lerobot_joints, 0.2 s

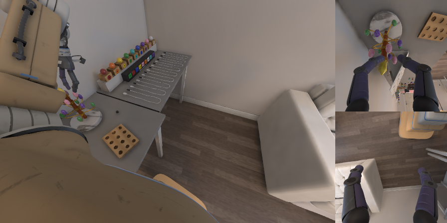R joints -22 139 31 113 -68 39 55, 340 -374 303, 0 0 -100, 0 100 0, 126, tips 0 -74 146, 0 74 147. L joints 123 35 104 61 70 59 -97, 208 671 241, -37 -3 -93, 7 -100 0, 30, tips 0 23 146, 0 -23 146. Torso joints 481. Base. Head 32 50. Camera 87 43 586, 54 34 -77, 53 -85 0
{"right_j1.pos": -21.9, "right_j2.pos": 138.7, "right_j3.pos": 31.5, "right_j4.pos": 113.4, "right_j5.pos": -67.8, "right_j6.pos": 38.6, "right_j7.pos": 55.0, "right_grip.pos": 100, "right_thumb_x.pos": 0.0, "right_thumb_y.pos": -74.4, "right_thumb_z.pos": 146.1, "right_index_x.pos": 0.0, "right_index_y.pos": 73.7, "right_index_z.pos": 146.7, "left_j1.pos": 123.1, "left_j2.pos": 34.9, "left_j3.pos": 104.1, "left_j4.pos": 61.2, "left_j5.pos": 69.7, "left_j6.pos": 59.5, "left_j7.pos": -96.9, "left_grip.pos": 23, "left_thumb_x.pos": 0.0, "left_thumb_y.pos": 23.0, "left_thumb_z.pos": 145.6, "left_index_x.pos": 0.0, "left_index_y.pos": -23.1, "left_index_z.pos": 146.3, "t1.pos": 480.8, "forward.pos": 0.0, "left.pos": 0.0, "turn_left.pos": 0.0, "pan.pos": 32.0, "tilt.pos": 50.0}

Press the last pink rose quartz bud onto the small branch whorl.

{"right_j1.pos": -21.9, "right_j2.pos": 138.7, "right_j3.pos": 31.4, "right_j4.pos": 113.4, "right_j5.pos": -67.8, "right_j6.pos": 38.6, "right_j7.pos": 54.9, "right_grip.pos": 100, "right_thumb_x.pos": 0.0, "right_thumb_y.pos": -74.4, "right_thumb_z.pos": 146.1, "right_index_x.pos": 0.0, "right_index_y.pos": 73.6, "right_index_z.pos": 146.8, "left_j1.pos": 129.6, "left_j2.pos": 28.5, "left_j3.pos": 101.1, "left_j4.pos": 68.9, "left_j5.pos": 68.4, "left_j6.pos": 63.0, "left_j7.pos": -99.6, "left_grip.pos": 23, "left_thumb_x.pos": 0.0, "left_thumb_y.pos": 22.6, "left_thumb_z.pos": 145.9, "left_index_x.pos": 0.0, "left_index_y.pos": -23.4, "left_index_z.pos": 146.0, "t1.pos": 480.9, "forward.pos": 0.1, "left.pos": 0.2, "turn_left.pos": 0.0, "pan.pos": 31.9, "tilt.pos": 50.0}
